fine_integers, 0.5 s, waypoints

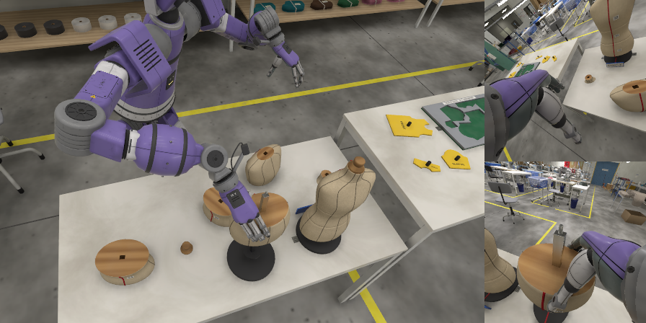R 551 -353 1032, 29 30 -91, 73 -68 1, 96, tips 15 -21 119, 21 103 125, 4 103 126, -12 100 122. L 405 225 1061, 0 0 -100, -100 0 0, 96, tips 15 12 123, 21 -106 124, 4 -106 125, -13 -107 122. Base. Camera 647 -770 1788, -22 59 -78, 90 43 7
55133,-35257,103237,-26746,-11636,-5898,9600,1500,-2133,11870,2067,10335,12489,418,10266,12621,-1230,9973,12235,40528,22480,106135,-22192,22197,-5,9600,1500,1202,12307,2112,-10569,12423,399,-10623,12529,-1255,-10689,12155,0,0,0

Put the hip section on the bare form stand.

55079,-35229,92974,-26720,-11598,-5899,9425,1202,-278,12272,2019,7950,12892,424,8711,12621,-1132,9475,12311,40506,22503,106129,-22194,22200,-11,9600,1500,1202,12307,2112,-10569,12423,399,-10623,12529,-1256,-10689,12155,-1,1,0
